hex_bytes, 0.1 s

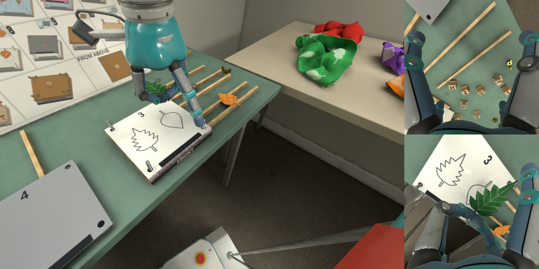R -64 183 236, -1 100 2, 69 -1 72, 0, tips 0 -5 112, 87 0 115, 0 6 112, -82 0 118. L -407 145 -60, 0 100 0, 77 0 -63, 126, tips 0 85 115, 84 0 116, 0 -84 116, -84 0 116. Base. Head -30 50. Camera 1074, 0 77 64, 100 0 0

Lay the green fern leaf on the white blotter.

7B872186080F8267E8FFF800800800800800800800800800800800800800800800800800800000800800800800800800800800800800800800800800800800800
